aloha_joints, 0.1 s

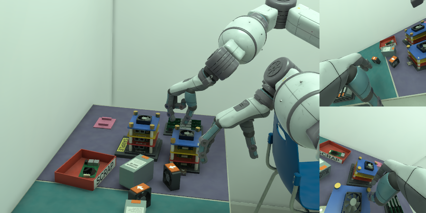R joints -23 118 46 120 56 -76 101, 710 -389 140, 4 -3 -100, 77 -63 5, 12, tips 21 35 153, 23 81 154, 9 54 84. L joints 119 29 -83 123 54 -97 90, 641 -49 179, 0 0 -100, -100 0 0, 119, tips 22 14 152, 30 -130 154, 6 -130 154. Torso joints 367. Camera 1000 915 695, -15 -92 -36, -99 15 5
[2.083, 0.505, -1.444, 2.148, 0.945, -1.701, 1.562, 1.00, 0.022, 0.014, 0.152, 0.030, -0.130, 0.154, 0.006, -0.130, 0.154, -0.398, 2.051, 0.796, 2.087, 0.984, -1.318, 1.765, 0.10, 0.021, 0.035, 0.153, 0.023, 0.081, 0.154, 0.009, 0.054, 0.084, 0.367]

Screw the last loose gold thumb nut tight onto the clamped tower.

[2.083, 0.502, -1.445, 2.148, 0.944, -1.703, 1.564, 1.00, 0.022, 0.014, 0.152, 0.030, -0.130, 0.154, 0.006, -0.130, 0.154, -0.366, 1.964, 0.797, 2.128, 0.977, -1.312, 1.670, 0.10, 0.021, 0.035, 0.153, 0.023, 0.081, 0.154, 0.009, 0.054, 0.090, 0.368]
